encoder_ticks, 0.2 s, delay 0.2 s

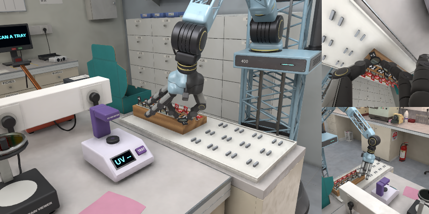R joints -4 45 -1 88 -14 60 70, 759 -22 92, -19 -24 -95, 54 -84 10, 27, tips 0 -26 176, 30 119 162, 0 24 178, -30 125 157. Torso joints 597. Camera 1427 468 430, -70 -62 -35, -65 76 -5
2000,2563,2034,3045,1885,2730,2843,27,0,-26,176,30,119,162,0,24,178,-30,125,157,597

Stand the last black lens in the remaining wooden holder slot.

1908,2690,2008,2887,1755,2952,2731,27,0,-26,176,30,125,156,0,23,178,-30,124,158,597
